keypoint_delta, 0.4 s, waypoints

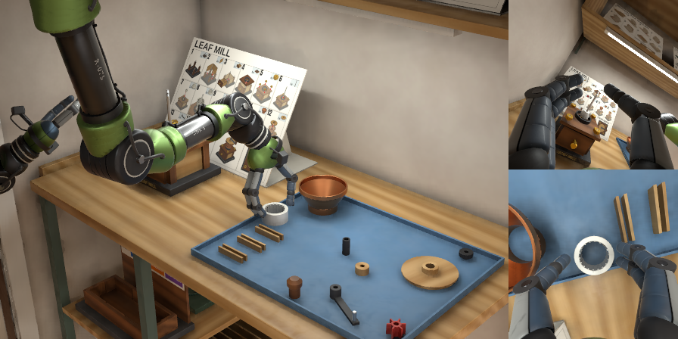R 23 838 1544, 15 96 -26, -82 -3 -58, 67, tips 0 -43 145, 12 41 147, -12 41 147. L -420 632 1670, 56 -36 75, 60 -45 -67, 30, tips 0 24 145, 12 -23 146, -12 -23 146. Base. Camera 880, -1 44 90, 100 3 0

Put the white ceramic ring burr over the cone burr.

R500506500488500491514501509t500508500i500492500m500492500 L500500500497502502503498496t500500500i500500500m500500500 B500500500
